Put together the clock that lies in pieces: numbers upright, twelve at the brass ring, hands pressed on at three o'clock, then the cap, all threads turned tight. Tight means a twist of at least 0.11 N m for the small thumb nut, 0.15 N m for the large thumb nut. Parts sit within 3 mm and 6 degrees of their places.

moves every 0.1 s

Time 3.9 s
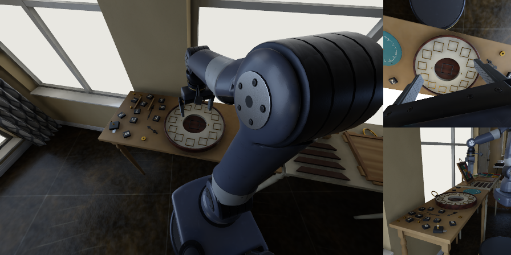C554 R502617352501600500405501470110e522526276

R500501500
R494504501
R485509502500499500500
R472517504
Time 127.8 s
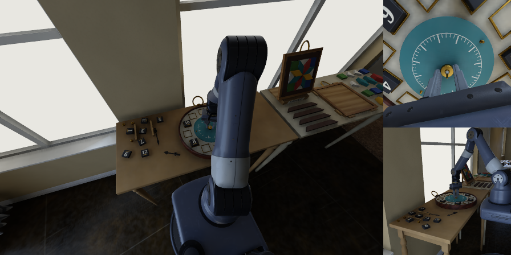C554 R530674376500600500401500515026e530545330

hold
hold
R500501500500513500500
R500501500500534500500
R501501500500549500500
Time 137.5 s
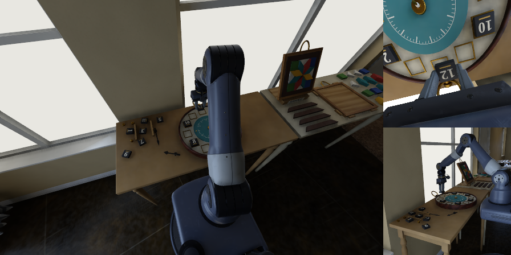C554 R517665407500600500405500470039e523555340

R510517508
R502514502
R500509500
hold
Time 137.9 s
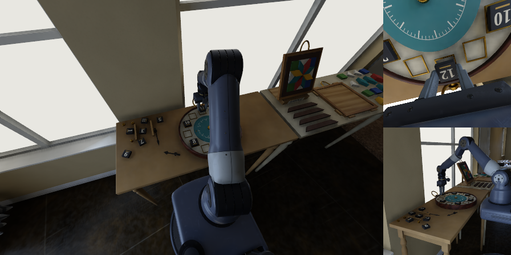C554 R520670409501600500405501470039e524559343

hold
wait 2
R500504500
R500508500500501501500
R500510500
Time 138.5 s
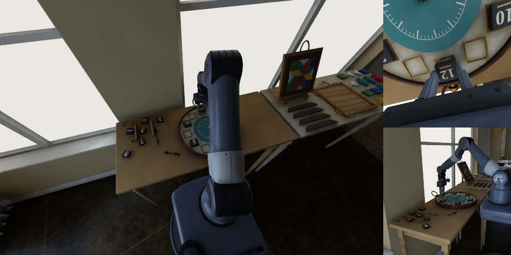C554 R520672409500600500405500470039e524560344

R501510500
R501509500
R500507500
hold
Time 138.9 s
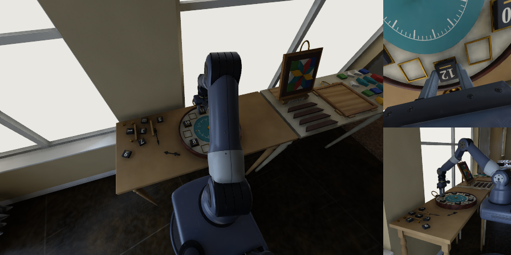C554 R520675409500600500404500471039e524562345

R500502499
hold
hold
R500502499500500500510
hold
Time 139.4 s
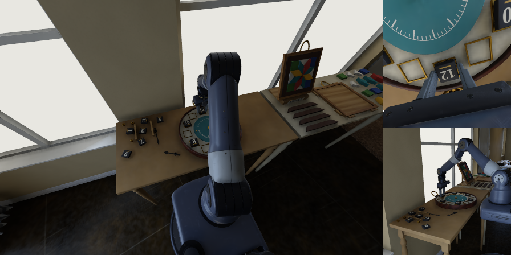C554 R520676409500600500404500471048e524562345

hold
hold
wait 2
R500492500
R500483500
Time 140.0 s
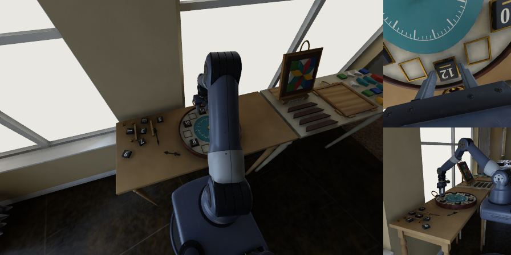C554 R520673409500600500404500471049e524561345

R497474499
R491470498
R476476496
R460487493500501500500
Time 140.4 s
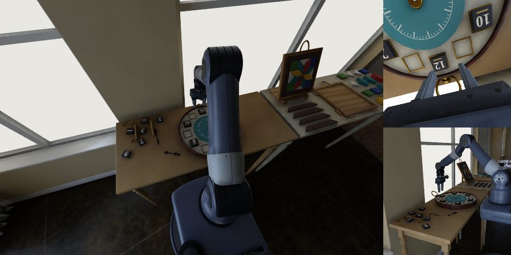C554 R512663408500600501404500471049e522555340

R448499491
R443506491499501500505
R442513491
R441516490500501500500
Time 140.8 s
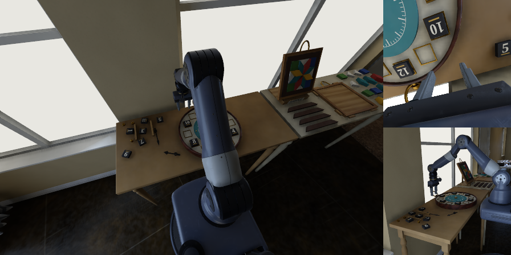C554 R488666405501600500404501472054e510557339

R441518490
R442517490500501501500
R443517490500501501500
R445516491
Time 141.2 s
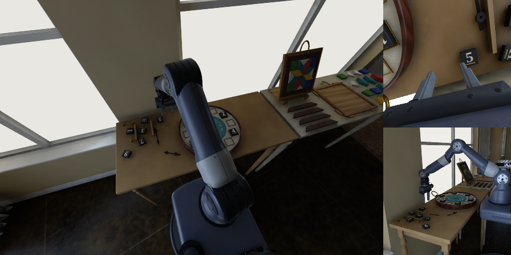C554 R462673400501600500403501474054e495564339

R458513493
R472509495500501501500
R486504498
hold
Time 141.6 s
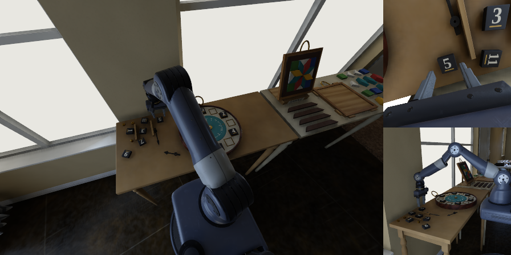C554 R452676399500600500403500475054e488570339

hold
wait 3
R501500499
hold
hold
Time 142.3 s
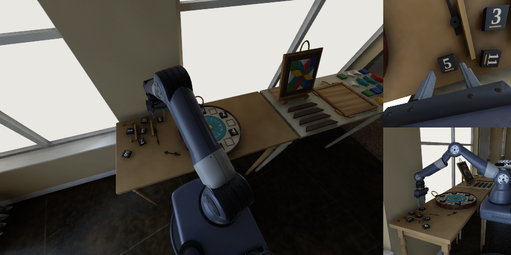C554 R452675399500600500403500475054e488569339

hold
R500504499
R500508498
R500512497500499500500
R500514498
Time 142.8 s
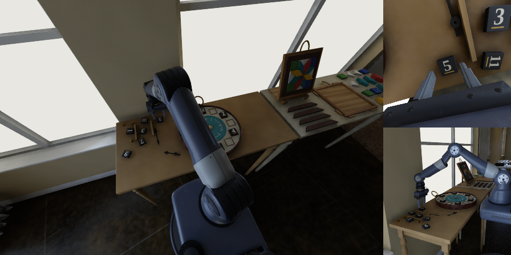C554 R451678398500600500403500474054e488571340

R500514499
R500512499
hold
R500502500
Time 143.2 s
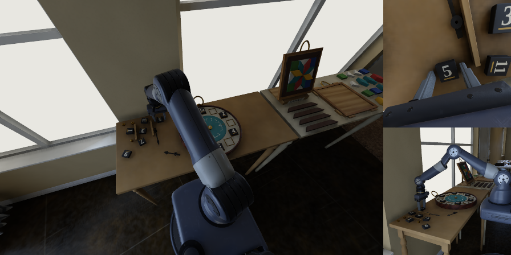C554 R451683398500600500403500474054e487573341

hold
R501501500500500500460
R501501500500500500460
R501501499500500500460
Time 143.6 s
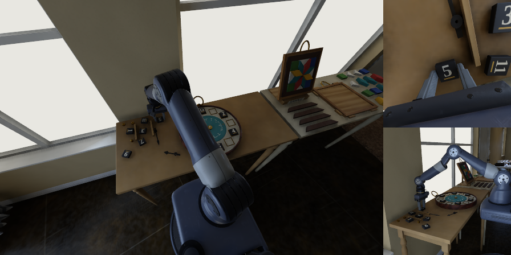C554 R451683398500600500403500474040e487573341

R500500499500500500460
hold
hold
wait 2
R502496499500501500500
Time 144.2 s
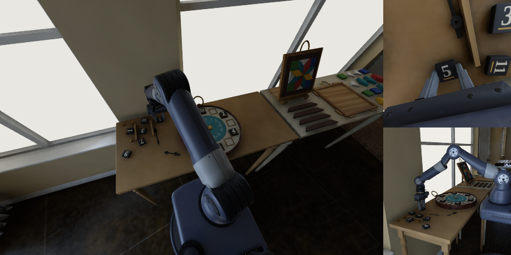C554 R451683398500600500403500474039e487573341

R505490498500504500500
R517484493500514500500
R529480488500524500500
R540477483500533500500
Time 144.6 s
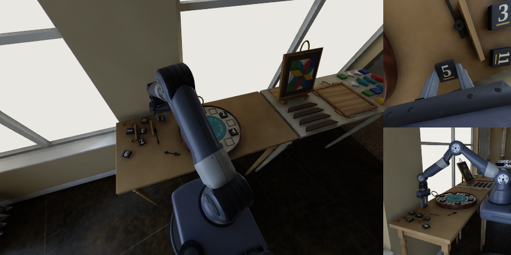C554 R458676395500600500400500494039e491565338

R547480479499539499500
R552484477499543499500
R553488477500545500500
R552493478500544500500
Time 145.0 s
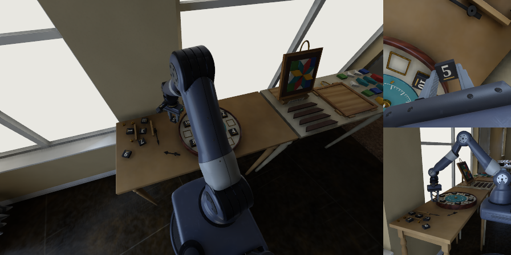C554 R480669386500600501416499554039e504550330

R553497477499545499500
R554500476499545499500
R555501476500546500500
R555501477500546500500
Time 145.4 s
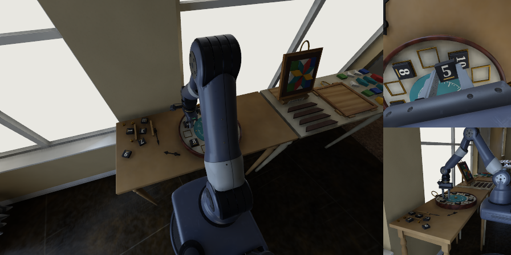C554 R503668375500600500469500595039e516543325

R554501477499546499500
R554501477499546499500
R555501476500546499500
R554501477500545499500
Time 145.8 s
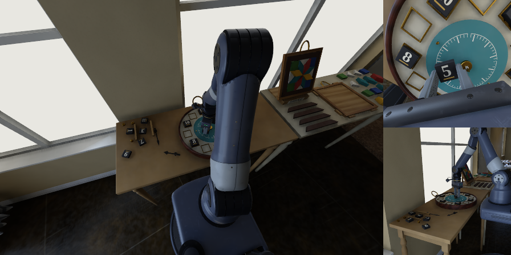C554 R526668365500600500538500593039e528538320

R554501477499546499500
R553503478499545500500
R551505479500542499500
R539506484500532499500
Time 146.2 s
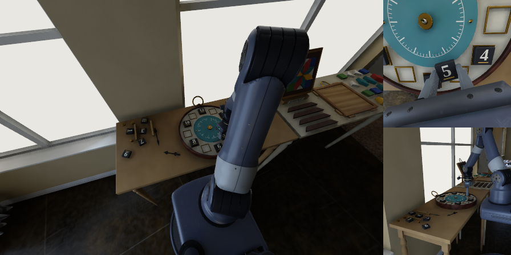C554 R549669355499600500587501549039e539536315

R526506489500522499500
R513505495500511499500
hold
R500501500
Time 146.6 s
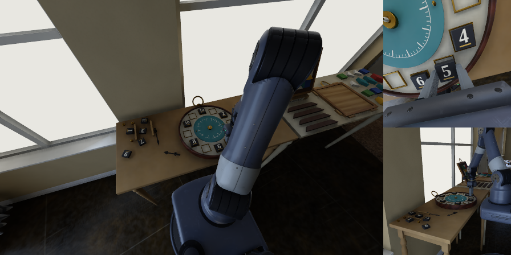C554 R556670352500600500596500529039e543537315

hold
hold
hold
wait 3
R499505500
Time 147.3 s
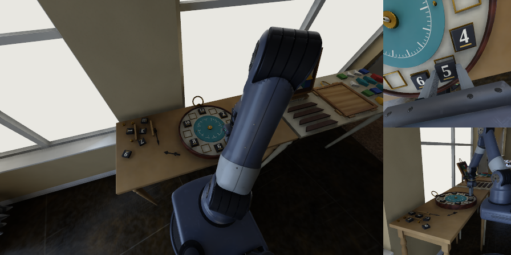C554 R556670352500600500595500530039e543537315

R499508500
R499510499
R499510499
R500509499
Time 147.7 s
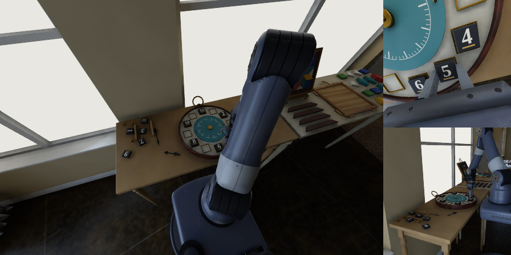C554 R555674352500600500595500530039e544539318

R500507499
hold
hold
hold
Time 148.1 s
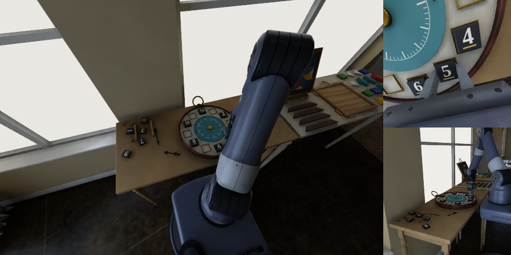C554 R555675352500600500595500530039e545540320

R500501500500500500510
hold
hold
hold
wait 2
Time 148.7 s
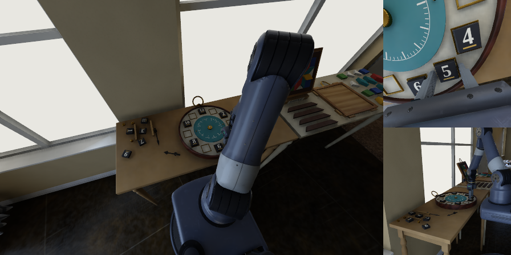C554 R555675352500600500595500530049e545540320

R500496500
R498490500
R489487502500497500500
R476487504500493500500
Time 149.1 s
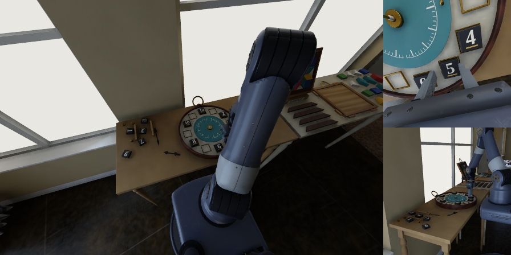C554 R552671353500600500594500533049e542537316

R460492506500488500500
R448497508499485501500
R442501510499484501500
R441501510500483500505
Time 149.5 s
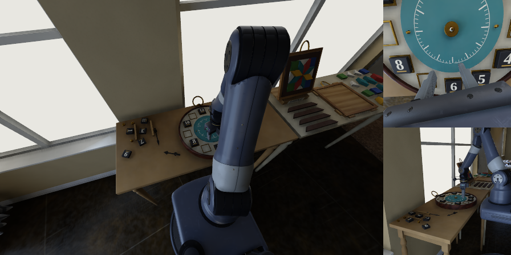C554 R529669357501600499584500554049e531536316

R440501510500482500500
R440501510500482501500
R440502510500483502500
R440502510500483501500
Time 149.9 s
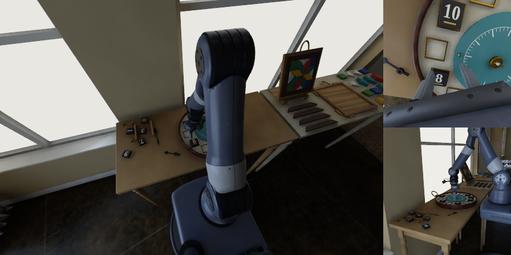C554 R503669361501600499567500574054e517538318

R439502511500482501500
R440502510500482501500
R439503511500483501500
R440504511500483501500
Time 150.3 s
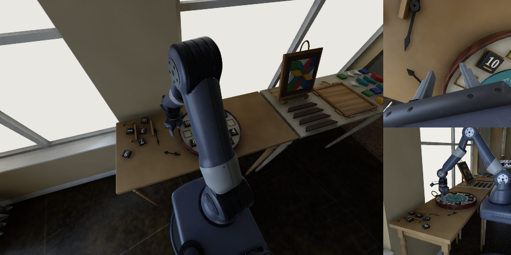C554 R477670366501600499546500589054e503543321

R441506510500483501500
R440507510500482501500
R441507510500482501500
R440508511500483501500
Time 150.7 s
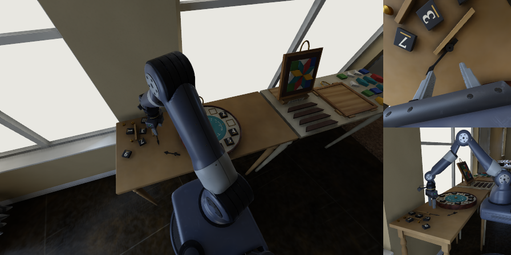C554 R451672370501600499520500598054e489552324

R441508510500483501500
R445508509500484501500
R458506507501488501500
R472504505501492501500
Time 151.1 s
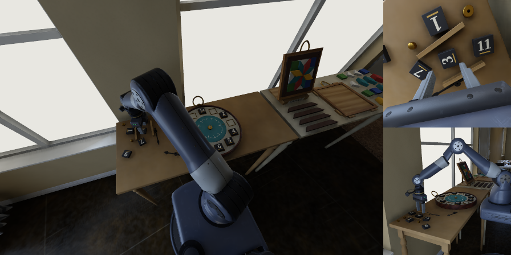C554 R430675374501600500499500600054e477564326

R486502503500495501500
hold
hold
hold
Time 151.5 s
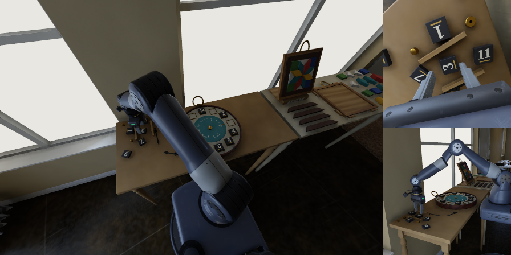C554 R427675374500600500496500600054e475566326

hold
hold
hold
R501500500
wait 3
R501504501
R501508503
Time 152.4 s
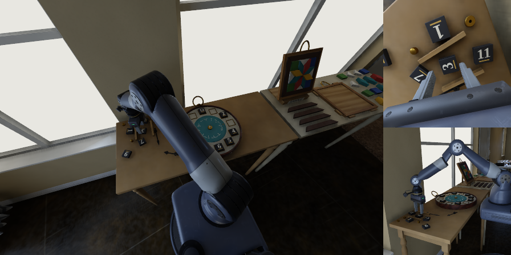C554 R428676375500600500497500600054e475566327

R501512503
R501515502500499500500
R501514501
R501512500
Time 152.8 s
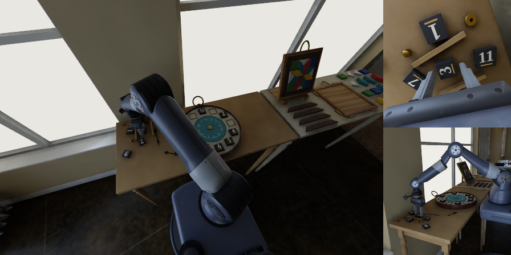C554 R428681376500600500496501600054e474570329

R501507500
hold
hold
R500500499500500500460
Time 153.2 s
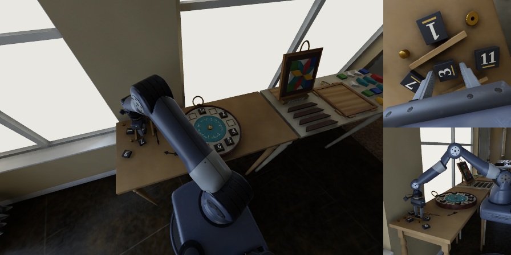C554 R428683376500600500496500600054e474571329

R500501499500500500460
R500501500500500500460
R501501500500500500460
R501500500500500500490
R501500500500500500490
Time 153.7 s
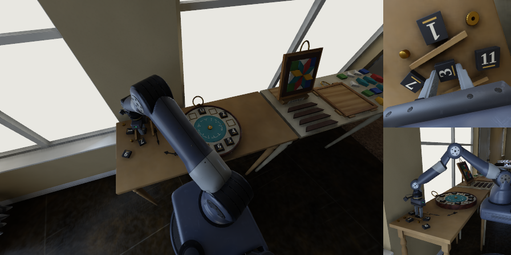C554 R428683376500600499496501600039e474571329

R500500500500500500490
hold
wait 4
R502493500
R505486500500497500500
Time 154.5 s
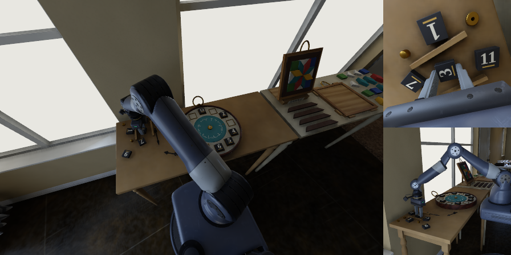C554 R428682376501600499496501600039e474570329

R516480501501488500500
R531480502500478500500
R547483503500468500500
R558489504500460500500
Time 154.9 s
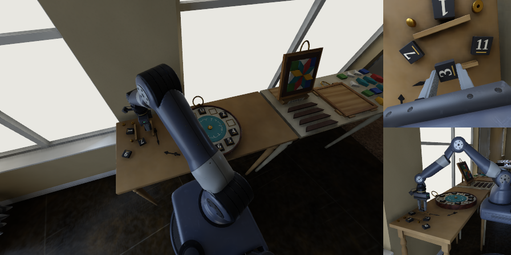C554 R441673377500600500465500594039e482560327

R562491505500456500500
R564492505500454500500
R562492504500455500500
R564492505500454499500
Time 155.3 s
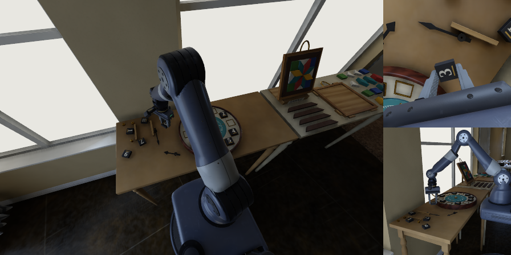C554 R468669379499600500414499551039e498550327

R562492505501455499500
R563492505501454500500
R562493505500455499500
R562493505500455499500
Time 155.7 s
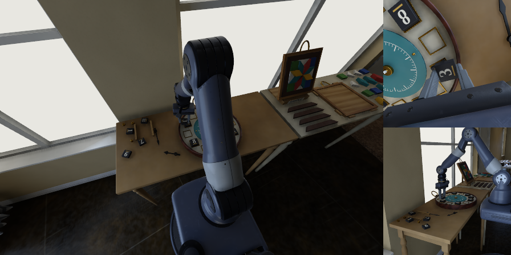C554 R495666381500600500401500485039e512544326

R562493505500455499500
R564493505501454499500
R562495505501454500500
R562499505500454500500
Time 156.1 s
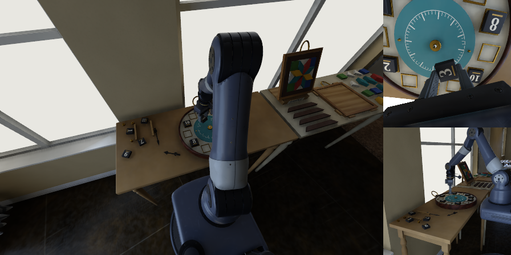C554 R522662383499600500433500425039e526542325

R563505506500455499500
R562510506501455499500
R560515505501456499500
R558517505501458499500
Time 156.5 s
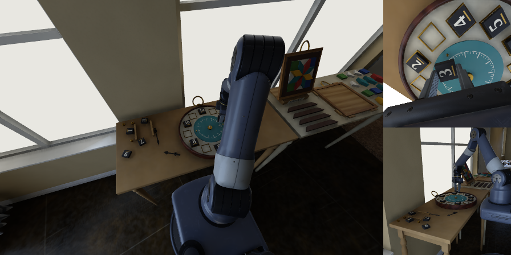C554 R549666385499600500494500400039e539545329

R545514504501468499500
R530510503500478499500
R514505502500488499500
hold
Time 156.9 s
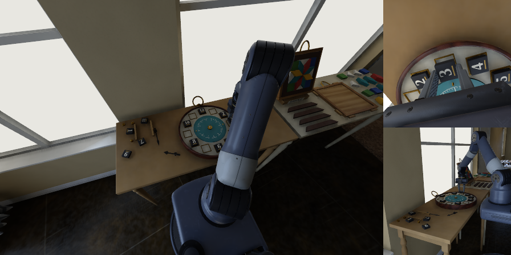C554 R564670386500600500530500405039e547549332

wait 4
R499501500
hold
hold
hold
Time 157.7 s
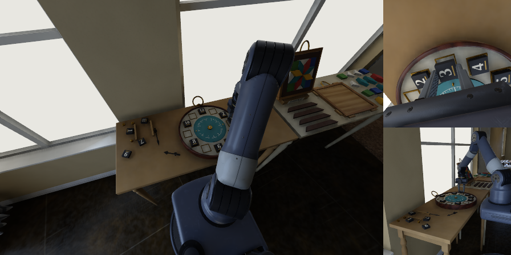C554 R563670386500600500530500405039e547549332

R500505499
R500508499
R500510499
R500511499
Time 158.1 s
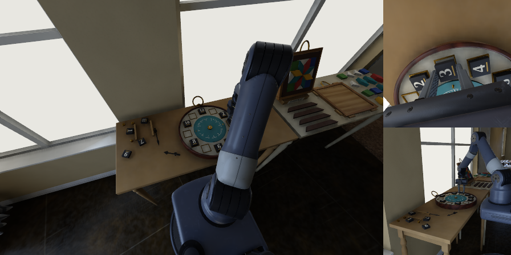C554 R563673386500600500530500405039e547550333

R500509500
R500506500
R500504500
hold
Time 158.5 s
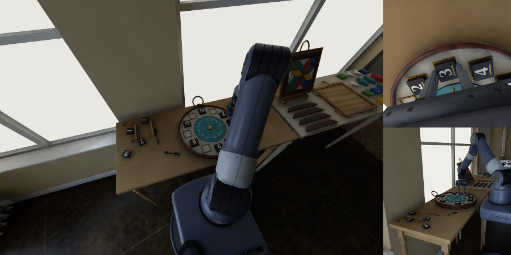C554 R563675386500600500530500405039e548552334

hold
R500501500500500500510
hold
hold
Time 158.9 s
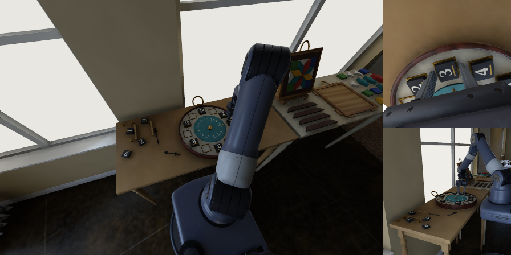C554 R563675386500600500530500405049e548552334

hold
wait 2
R499495499
R497489498
R488484496500501500500
